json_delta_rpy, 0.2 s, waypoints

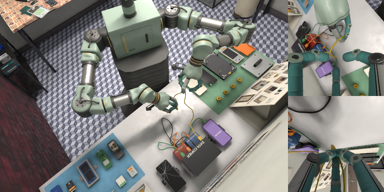R 443 77 896, 11 61 -79, -85 47 25, 0, tips 0 -7 147, 6 3 148, -5 2 148. L 435 136 1013, 30 -40 -86, -95 -24 -22, 33, tips 0 24 132, 21 -12 133, -21 -12 133. Base. Camera 871 -105 1873, -49 4 -87, 30 95 -12

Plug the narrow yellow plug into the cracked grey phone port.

{"right": {"position": {"x": 28.4, "y": -53.9, "z": 5.8}, "rotation": {"roll": -2.2, "pitch": -10.2, "yaw": 3.2}, "grip": 0.08, "thumb": {"thumb_x": 0.0, "thumb_y": 13.1, "thumb_z": -7.8}, "index": {"index_x": -19.0, "index_y": -10.9, "index_z": -14.0}, "middle": {"middle_x": 21.0, "middle_y": -10.9, "middle_z": -14.9}}, "left": {"position": {"x": 7.3, "y": -14.3, "z": -1.4}, "rotation": {"roll": 0.0, "pitch": -0.1, "yaw": 0.0}, "thumb": {"thumb_x": 0.0, "thumb_y": 0.5, "thumb_z": 0.0}, "index": {"index_x": -0.4, "index_y": 0.0, "index_z": -0.1}, "middle": {"middle_x": 0.2, "middle_y": 0.0, "middle_z": 0.1}}, "base": {"forward": 0.1, "left": 0.0, "turn_left": 0.0}}
